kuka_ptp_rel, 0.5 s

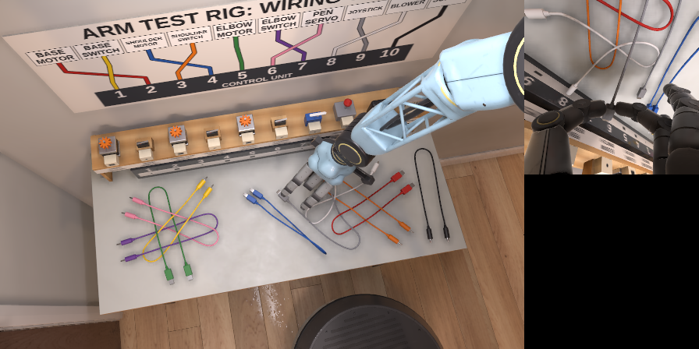R joints 4 55 12 116 -30 1 -96, 651 103 97, 14 16 -98, -62 79 4, 12, tips 0 -20 158, 30 95 176, 0 15 160, -30 100 174. Torso joints 766. Base. Camera 362 338 1157, 28 -8 -96, -27 -96 0

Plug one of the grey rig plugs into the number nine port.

PTP_REL {A1 2.26, A2 -0.04, A3 -6.66, A4 5.39, A5 17.14, A6 -8.38, A7 -0.79}
GRIP(0.0)
SET_thumb({thumb_x 0.0, thumb_y 5.7, thumb_z -3.5})
SET_middle({middle_x 0.0, middle_y -9.5, middle_z -7.1})
SET_ring({ring_x 0.0, ring_y -4.4, ring_z 1.5})
